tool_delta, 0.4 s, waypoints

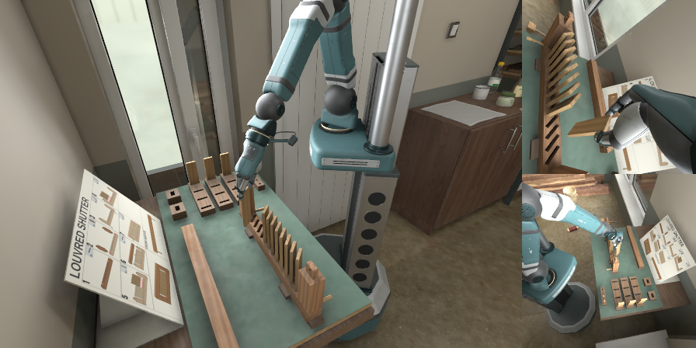R -67 444 617, -22 97 10, -42 0 -91, 19, tips 15 23 124, 15 69 125, 6 45 63. Base. Camera 649, -3 53 85, 100 5 0

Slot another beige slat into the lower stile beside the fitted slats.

R549495502497500491485t500509498i501491498m500500500 B500500500
